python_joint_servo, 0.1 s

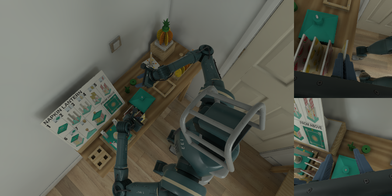R joints 65 65 -62 130 -126 71 49, 480 -212 256, 65 18 -74, 27 -96 0, 50. L joints 51 25 -63 104 -100 76 -39, 382 -39 134, -16 -58 -80, -97 26 0, 3. Torso joints 435. Base. Camera 205 239 1247, 17 -35 -92, -90 -44 1
right.servo_j([1.139, 1.126, -1.085, 2.263, -2.193, 1.246, 0.848])
right.gripper.move(0.050)
left.servo_j([0.892, 0.432, -1.098, 1.808, -1.741, 1.320, -0.681])
left.gripper.move(0.003)
torso.move(0.435)
base.move(0.000, 0.000, 0.000)

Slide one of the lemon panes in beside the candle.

left.servo_j([0.973, 0.445, -1.049, 1.852, -1.665, 1.397, -0.625])
left.gripper.move(0.000)
